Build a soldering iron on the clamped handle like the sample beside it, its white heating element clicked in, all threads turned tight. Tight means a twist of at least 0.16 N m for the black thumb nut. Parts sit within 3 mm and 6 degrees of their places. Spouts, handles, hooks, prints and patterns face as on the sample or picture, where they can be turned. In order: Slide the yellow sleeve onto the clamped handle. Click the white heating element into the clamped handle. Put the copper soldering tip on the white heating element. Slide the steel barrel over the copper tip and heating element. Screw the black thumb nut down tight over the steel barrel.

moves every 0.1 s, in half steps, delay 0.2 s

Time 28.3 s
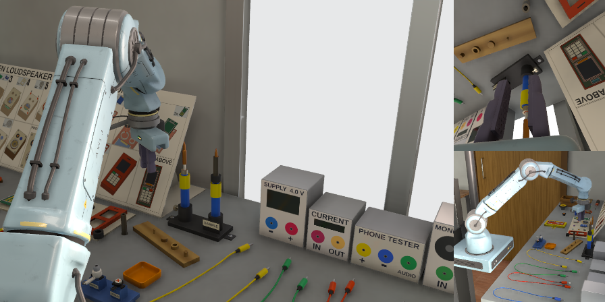C520 R459606503501600501446500584023e456527426

R458574491
R476556495
R490534497
R499516498
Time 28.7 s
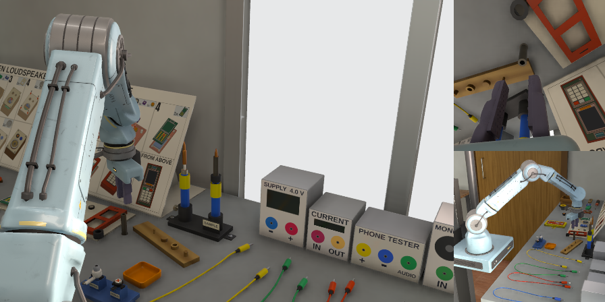C520 R447623500501600500446500584026e450530429

hold
R500500500
hold
hold
R500508500
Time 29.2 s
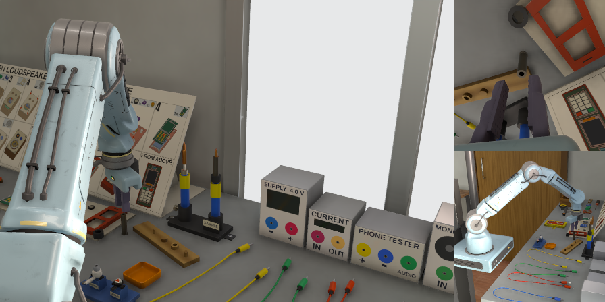C520 R447626500501600501446500584026e450532431

R502518499
R502530499
R503536498
R502530496
R502520496
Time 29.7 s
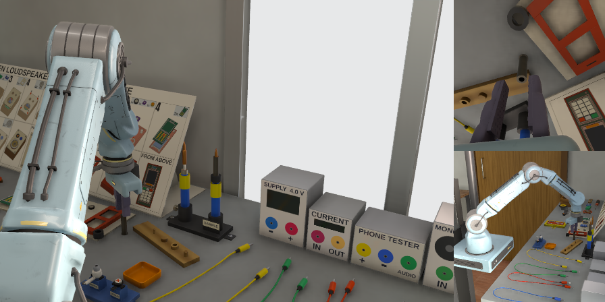C520 R447630500501600501446500584026e450534432

hold
hold
R500500500
R500500500500500500483
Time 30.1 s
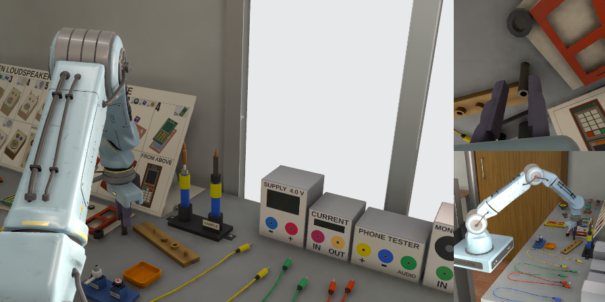C520 R447634499501600500446500584026e450535433

hold
hold
hold
R500500500500500500495
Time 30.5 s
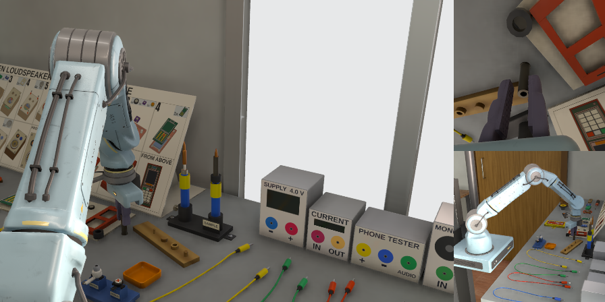C520 R447634499501600500446500584014e450535433

hold
hold
hold
R500488500
R500472500
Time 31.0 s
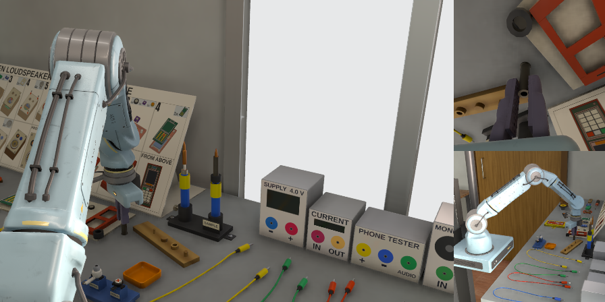C520 R447634499501600501446500584012e450535433

R504448502
R511426504
R520406507
R531398512
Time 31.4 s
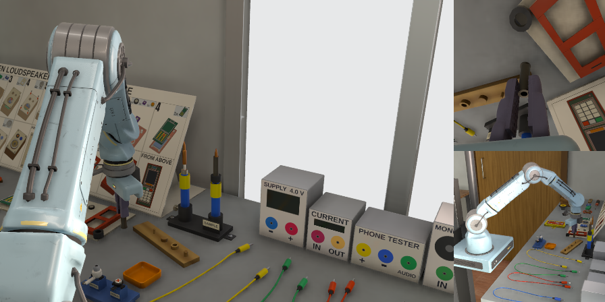C520 R447628499501600501446500584012e450533431

R545396517
R552402519
R558404521
R565410524
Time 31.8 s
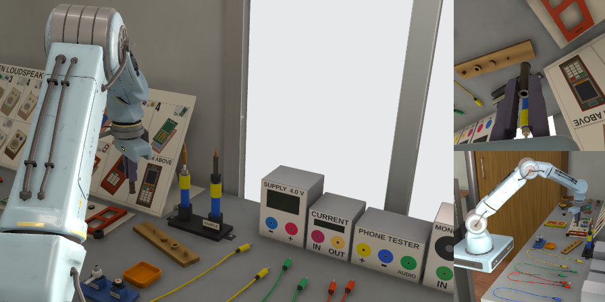C520 R454607501501600501446500584012e453526426

R572418526
R575426527
R568444524
R556468521
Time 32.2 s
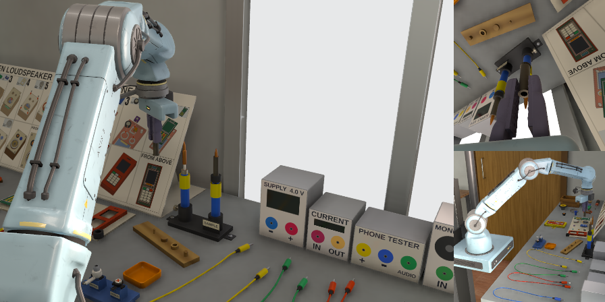C520 R468587506501600500446500584012e458527426

R539494516
R522508509
R508508504
R503504500
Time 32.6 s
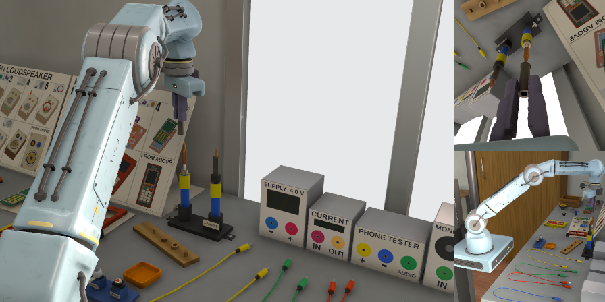C520 R480578510501600500446500584012e464534430

hold
hold
R500510500
R500520500
